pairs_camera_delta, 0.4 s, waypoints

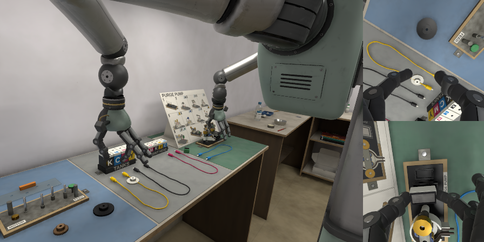R 193 60 1249, -2 88 48, 76 32 -56, 35, tips 0 -27 145, 23 78 145, 0 25 146, -23 78 145. L -198 104 645, -7 96 27, -98 -12 17, 33, tips 0 26 145, 23 -103 129, 0 -25 147, -23 -101 130. Base. Camera 427, 7 -96 -26

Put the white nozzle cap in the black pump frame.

R: position x=-1 y=+7 z=+1 rotation rx=+0.5 ry=+0.3 rz=-0.8 grip=-15 thumb thumb_x=+0 thumb_y=+11 thumb_z=-3 index index_x=+0 index_y=+0 index_z=+0 middle middle_x=+0 middle_y=-16 middle_z=-5 ring ring_x=+0 ring_y=+0 ring_z=+0 | L: position x=+0 y=+0 z=+0 grip=+1 thumb thumb_x=+0 thumb_y=+0 thumb_z=+0 middle middle_x=+0 middle_y=+0 middle_z=+0 ring ring_x=+0 ring_y=-2 ring_z=-2 | base forward=+0 left=+0 turn_left=+0.0
